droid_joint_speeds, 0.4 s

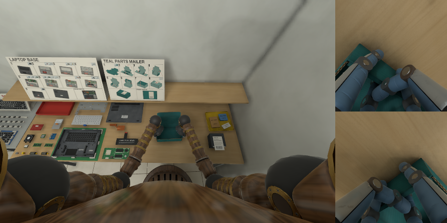R joints -12 -4 -5 88 -7 -81 -74, 498 -141 44, 8 -9 -99, -3 100 -9, 0, tips 0 31 129, 32 5 190, -1 38 191, -32 4 190. L joints -25 -3 3 87 -7 -82 -64, 494 111 43, 8 10 -99, -5 99 9, 0, tips 0 -30 129, 33 -2 189, -1 -35 190, -32 -2 190. Torso joints 661. Base. Head 0 60. Camera 98 0 1109, 50 0 -87, 0 -100 0

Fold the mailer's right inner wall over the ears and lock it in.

[0.01, 0.00, 0.01, 0.02, 0.03, -0.01, -0.02, 1.00, 0.000, 0.008, 0.031, 0.000, 0.000, 0.000, 0.000, 0.000, 0.000, 0.000, 0.000, 0.000, 0.00, 0.00, 0.00, 0.00, 0.00, 0.00, 0.00, 1.00, 0.000, -0.029, 0.004, -0.004, -0.002, 0.000, -0.001, 0.003, -0.001, -0.005, 0.000, 0.001, 0.000, 0.000, 0.000, 0.000, 0.00, 0.00]
